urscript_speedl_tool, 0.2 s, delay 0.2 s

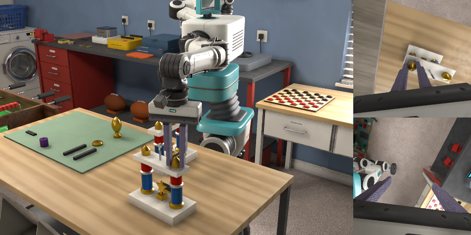R 275 413 2231, 0 100 0, 40 0 92, 128. L -8 479 937, 0 100 0, -96 0 27, 25. Base. Camera 1506, 0 35 94, 100 1 0

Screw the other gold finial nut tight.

speedl(in_tool([0.000, 0.000, 0.000, 0.00, 0.00, 0.00]), a=5) # right
rq_move(0) # right
speedl(in_tool([0.000, 0.000, 0.000, 0.00, 0.00, 0.00]), a=5) # left
rq_move(182) # left
set_base([0.000, 0.000, 0.00])
